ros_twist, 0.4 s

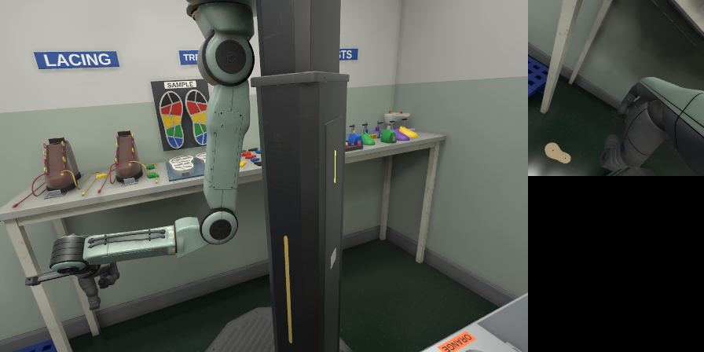R 452 236 558, 2 -3 -100, 72 -69 3, 29, tips 22 23 128, 22 89 131, 8 52 89, -13 48 79. Base. Camera -320 540 1111, 48 -82 -31, -87 -49 -7

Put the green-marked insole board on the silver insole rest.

twist: {linear: {x: -0.001, y: -0.001, z: -0.088}, angular: {x: 0.00, y: 0.00, z: 0.00}}
gripper: {position: 0.029}
thumb: {thumb_x: 0.000, thumb_y: 0.000, thumb_z: 0.000}
index: {index_x: 0.000, index_y: 0.000, index_z: 0.000}
middle: {middle_x: 0.000, middle_y: 0.000, middle_z: 0.000}
ring: {ring_x: 0.000, ring_y: 0.000, ring_z: 0.000}
cmd_vel: {linear: {x: 0.000, y: 0.000}, angular: {z: 0.000}}
